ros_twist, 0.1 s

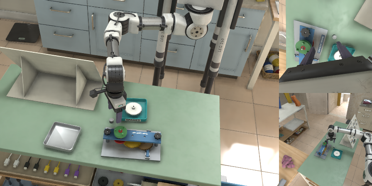R 716 -259 969, 0 -1 -100, -79 -62 1, 72. Base. Camera 1568 -28 2008, -69 -11 -72, -21 98 6

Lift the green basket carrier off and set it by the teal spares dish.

twist: {linear: {x: 0.168, y: 0.112, z: 0.060}, angular: {x: 0.00, y: -0.01, z: -1.19}}
gripper: {position: 0.072}
cmd_vel: {linear: {x: 0.000, y: 0.000}, angular: {z: 0.00}}
